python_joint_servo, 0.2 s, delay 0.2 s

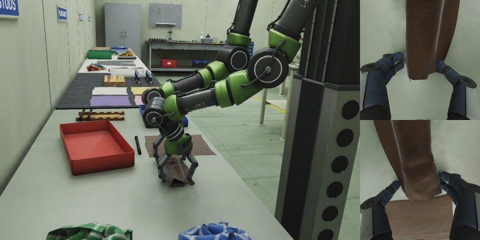R joints -7 5 68 13 -111 11, 394 -148 840, 1 9 -100, 100 -9 0, 82, tips 0 -50 146, 12 49 147, -12 49 147. L joints -26 14 55 18 -105 19, 403 14 841, 0 -8 -100, -100 9 0, 67, tips 0 43 146, 12 -41 147, -12 -41 147. Torso joints 832. Base. Camera 609 937 1316, -21 -93 -29, -98 21 4
right.servo_j([-0.124, 0.082, 1.182, 0.219, -1.931, 0.189])
right.gripper.move(0.082)
right.move_thumb(0.000, -0.050, 0.146)
right.move_index(0.012, 0.049, 0.147)
right.move_middle(-0.012, 0.049, 0.147)
left.servo_j([-0.461, 0.253, 0.959, 0.306, -1.839, 0.325])
left.gripper.move(0.067)
left.move_thumb(0.000, 0.043, 0.146)
left.move_index(0.012, -0.041, 0.147)
left.move_middle(-0.012, -0.041, 0.147)
torso.move(0.832)
base.move(0.000, 0.000, 0.000)

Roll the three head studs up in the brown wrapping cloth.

right.servo_j([-0.125, 0.080, 1.185, 0.220, -1.931, 0.190])
right.gripper.move(0.072)
right.move_thumb(0.000, -0.046, 0.146)
right.move_index(0.012, 0.044, 0.147)
right.move_middle(-0.012, 0.044, 0.147)
left.servo_j([-0.461, 0.249, 0.963, 0.306, -1.839, 0.325])
left.gripper.move(0.057)
left.move_thumb(0.000, 0.038, 0.146)
left.move_index(0.012, -0.037, 0.147)
left.move_middle(-0.012, -0.037, 0.147)
